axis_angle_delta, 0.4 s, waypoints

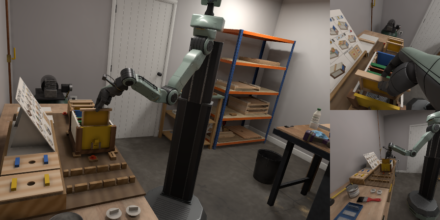R 594 -405 265, 28 -31 -91, -75 -67 0, 3, tips 21 41 148, 23 72 150, 8 54 75, -13 52 67. Base. Camera 1653 257 679, -92 -25 -29, -31 94 15

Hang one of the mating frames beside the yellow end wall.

position: -0.1 0.0 -6.7; rotation: 0.70 -0.71 0.09 4.9; gripper: 0.0; thumb: 0.3 1.6 -0.5; index: 0.2 -1.7 -0.6; middle: 0.0 0.0 0.0; ring: 0.0 0.0 0.0
base: 0.0 0.0 0.0
